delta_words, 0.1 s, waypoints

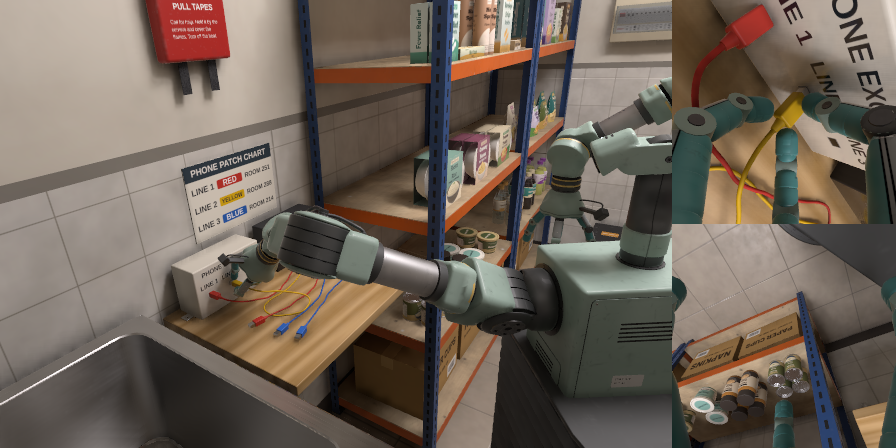R 498 485 933, 0 100 0, -100 0 1, 142, tips 0 -82 147, 71 41 147, -71 41 147. L -269 539 938, -58 71 40, -58 -70 41, 23, tips 0 24 147, 16 -8 145, -15 -6 144. Base. Camera 600, -2 39 92, 100 6 0

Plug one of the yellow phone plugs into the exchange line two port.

R right 0 L right 1 tipaway 0 open 5t500499500i503498501m497496502 B500500500
